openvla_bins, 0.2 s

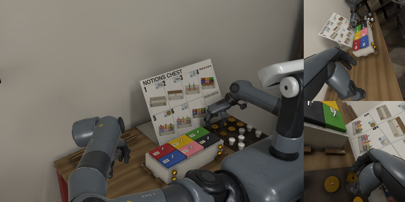R 292 114 1604, -1 86 50, -100 -5 7, 26, tips 17 23 124, 25 66 124, 6 65 124, -13 41 59. L -111 207 1096, 0 86 50, -43 45 -78, 66, tips 17 -6 124, 27 -88 125, 6 -88 125, -13 -40 67. Base. Camera 936, 0 -87 -50

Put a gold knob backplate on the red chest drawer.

128 106 115 128 128 128 29 128 128 128 128 128 128 128 128 128 128 128 128 128 128 128 128 128 128 175 128 128 128 128 128 128 128 128 128 128 128 128 128 128 128
